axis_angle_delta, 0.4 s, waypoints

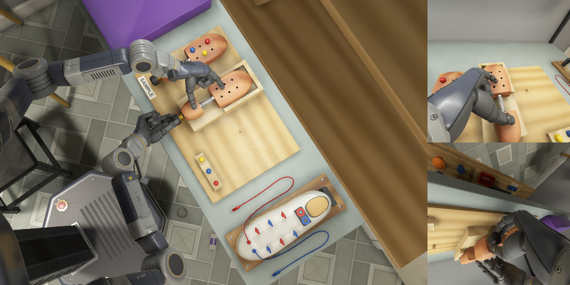R 487 94 65, 99 -4 -15, -10 58 -81, 23, tips 14 27 124, 24 67 126, 7 64 125, -10 42 57, -22 42 52. L 610 94 101, -3 -66 -75, -100 -4 8, 61, tips 19 5 124, 15 -98 125, 6 -44 74, -10 -40 66, -21 -39 60. Base. Camera 421 -196 1329, 10 13 -99, 83 -56 1

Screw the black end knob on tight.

right position: 0.1 0.0 -0.2; rotation: 0.99 -0.04 -0.14 21.7; gripper: 0.8; thumb: 0.4 1.1 -0.3; index: -0.1 -0.7 -0.2; middle: 0.0 -0.3 -0.1; ring: -0.1 0.1 0.0; little: 0.0 0.0 -0.1
left position: 0.0 0.1 -1.8; rotation: 0.73 -0.64 -0.24 2.1; gripper: 4.6; thumb: -2.6 -1.9 -0.2; index: -0.1 0.2 0.0; middle: 0.0 0.0 0.0; ring: 0.0 0.0 0.0; little: 0.0 0.0 0.0
base: 0.0 0.0 0.0
